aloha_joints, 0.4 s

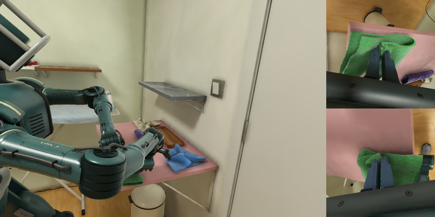R joints 84 39 -94 91 109 -65 -133, 477 -91 33, -11 46 -88, -6 -89 -46, 4. L joints 96 -22 -110 71 91 -99 94, 392 -92 34, 20 46 -86, -10 89 45, 7. Torso joints 333. Base. Camera 265 -758 490, 41 88 -26, 91 -40 7
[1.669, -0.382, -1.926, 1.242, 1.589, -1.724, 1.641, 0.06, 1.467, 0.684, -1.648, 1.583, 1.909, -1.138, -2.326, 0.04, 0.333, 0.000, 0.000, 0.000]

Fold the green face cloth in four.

[1.668, -0.381, -1.926, 1.241, 1.590, -1.723, 1.641, 0.07, 1.460, 0.705, -1.642, 1.581, 1.911, -1.145, -2.347, 0.01, 0.333, 0.000, 0.000, 0.000]
